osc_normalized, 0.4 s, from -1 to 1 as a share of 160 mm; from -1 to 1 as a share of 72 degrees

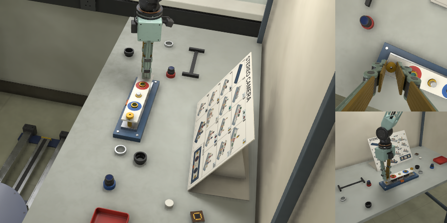R 639 435 893, 0 0 -100, 27 -96 0, 25. Base. Camera 889 -829 1851, -9 74 -67, 98 19 8

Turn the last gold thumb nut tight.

[0.000, 0.002, 0.000, -0.001, 0.002, -0.483, 1.00, 0.000, 0.000, 0.000]
